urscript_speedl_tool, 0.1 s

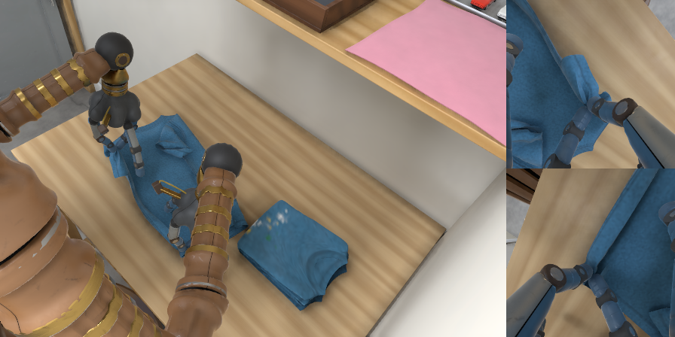R -85 910 475, -27 95 -15, 83 31 47, 0, tips 0 -10 180, 116 0 177, 0 9 180, -115 0 177. L -300 858 736, -14 98 -13, -72 -19 -67, 0, tips 0 7 180, 116 0 177, 0 -11 179, -121 0 175. Base. Camera 1756, 7 78 62, 100 -8 0

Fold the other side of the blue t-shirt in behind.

speedl(in_tool([0.000, 0.000, 0.000, 0.00, 0.00, 0.00]), a=5) # right
rq_move(255) # right
set_thumb([0.000, 0.000, 0.000]) # right
set_index([0.000, 0.000, 0.000]) # right
set_middle([0.000, 0.000, 0.000]) # right
set_ring([0.000, 0.000, 0.000]) # right
speedl(in_tool([0.012, -0.007, -0.004, -0.03, 0.04, 0.07]), a=5) # left
rq_move(255) # left
set_thumb([0.000, 0.000, 0.000]) # left
set_index([0.000, 0.000, 0.000]) # left
set_middle([0.000, 0.000, 0.000]) # left
set_ring([0.000, 0.000, 0.000]) # left
set_base([0.000, 0.000, 0.00])
